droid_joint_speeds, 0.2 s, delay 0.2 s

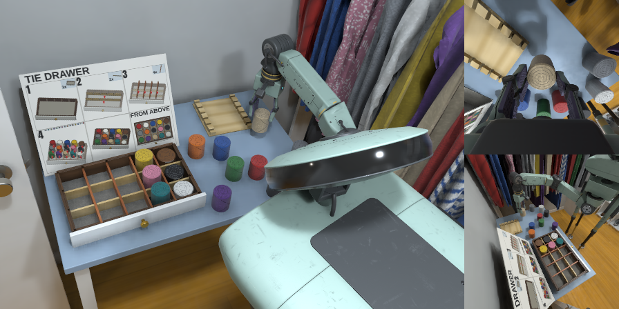R joints 81 105 -79 77 -78 104 -115, 662 -378 126, 0 0 -100, -91 -41 0, 52. Torso joints 580. Base. Camera -74 469 1056, 49 -50 -72, -61 -78 12

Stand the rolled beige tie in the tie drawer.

[0.05, 0.13, 0.07, 0.62, 0.29, -0.11, 0.62, 0.63, 0.002, 0.000, 0.000, 0.00]
